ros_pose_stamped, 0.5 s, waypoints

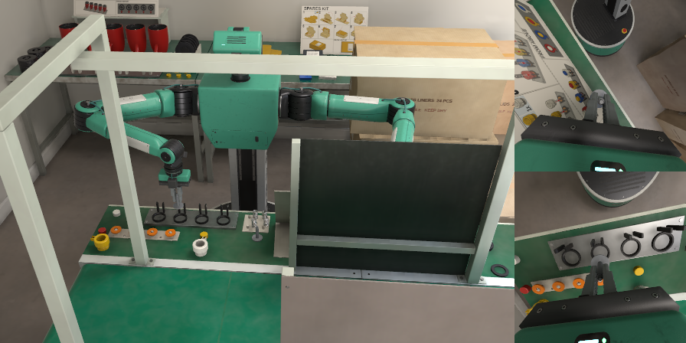R 470 -199 114, 1 0 -100, 0 100 0, 10. L 431 527 129, -28 -31 -91, -74 68 0, 10. Base. Camera 1988 273 1293, -82 -9 -56, -10 100 -2
right_pose: {position: {x: 0.4697, y: -0.1985, z: 0.1144}, orientation: {x: 0.000, y: 1.000, z: -0.001, w: 0.005}}
right_gripper: {position: 0.0105}
left_pose: {position: {x: 0.4306, y: 0.5274, z: 0.1288}, orientation: {x: 0.394, y: -0.894, z: 0.086, w: 0.194}}
left_gripper: {position: 0.0105}
base: {forward: 0.0000, left: 0.0000, turn_left: 0.000}

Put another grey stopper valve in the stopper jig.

right_pose: {position: {x: 0.4692, y: -0.1996, z: 0.1092}, orientation: {x: 0.000, y: 1.000, z: -0.001, w: 0.005}}
right_gripper: {position: 0.0000}
left_pose: {position: {x: 0.4316, y: 0.3940, z: 0.1332}, orientation: {x: 0.057, y: -0.975, z: 0.013, w: 0.216}}
left_gripper: {position: 0.0000}
